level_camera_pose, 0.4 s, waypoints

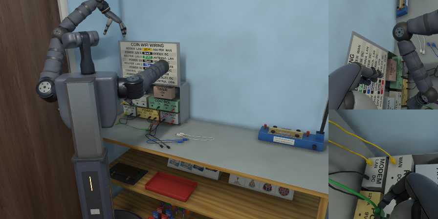R -256 676 1933, 50 79 35, -57 0 82, 3, tips 13 33 124, 16 58 125, 7 45 63, -10 43 56, -22 42 51. L -313 149 1768, -17 97 15, -98 -15 -15, 96, tips 15 12 123, 21 -106 124, 4 -106 125, -13 -107 122, -28 -104 102. Base. Camera 1599, -1 35 94, 100 3 0
R436669733550579535443500582003t500500500i500500500m500500500r500500500l500500500 L422537692483597515402485485096t500500500i500500500m500500500r500500500l500500500 B500500500

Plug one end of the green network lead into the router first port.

R432669747541574553421499561000t506528488i505473487l501499501
